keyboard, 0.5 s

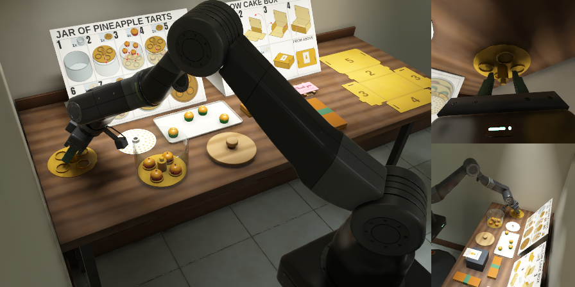R -353 707 819, -55 83 12, -20 0 -98, 40. Base. Camera 739, 3 63 78, 100 -4 0

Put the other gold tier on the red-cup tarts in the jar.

> r1 x21
